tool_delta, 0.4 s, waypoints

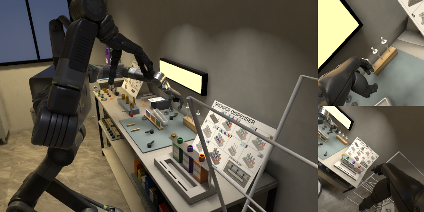R -94 188 703, 0 100 0, 87 0 49, 96, tips 15 -12 123, 21 106 124, 4 106 125, -13 107 122, -28 104 102. L 93 588 1429, 0 100 -1, -98 0 -18, 35, tips 15 -22 124, 24 -72 126, 6 -72 125, -10 -40 66, -22 -40 60. Base. Camera 736, -1 37 93, 100 2 0

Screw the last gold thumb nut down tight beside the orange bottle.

R500500500500500500500t500500500 L402472544500499445499t500499500m500501500r500500500l500500500 B500500500
